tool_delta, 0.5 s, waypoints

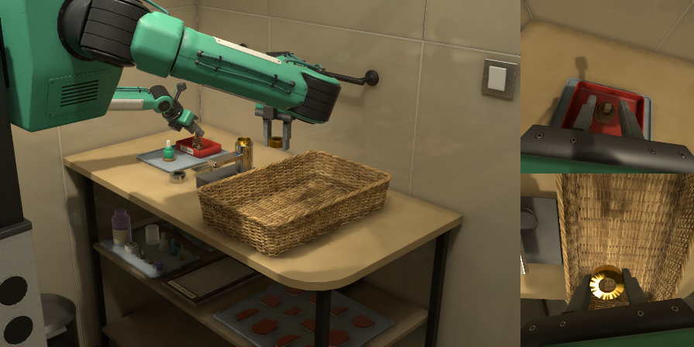R 45 567 1656, 0 100 -1, 83 0 -56, 46. L -219 693 2152, 49 69 53, 74 -1 -67, 36. Base. Camera 771, 0 37 93, 100 0 0

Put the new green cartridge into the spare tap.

R500500500500500500490 L502501467500500500500 B500500500
